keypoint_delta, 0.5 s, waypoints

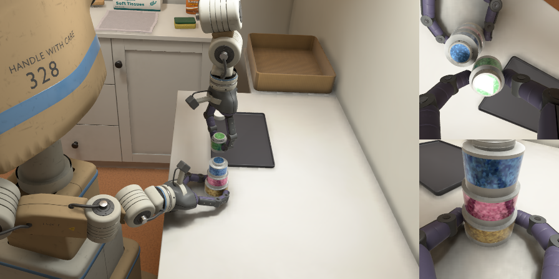R 48 705 771, 73 30 62, 64 0 -76, 50, tips 0 -34 145, 0 33 146. L 51 597 815, 0 100 1, -52 0 85, 29, tips 0 21 145, 0 -25 146. Base. Camera 1544, 3 59 81, 100 -5 0

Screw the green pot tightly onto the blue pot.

R500500499509499490490499512t500533488i500451476 L498498458493499472504499527t500470485i500546473 B500500500
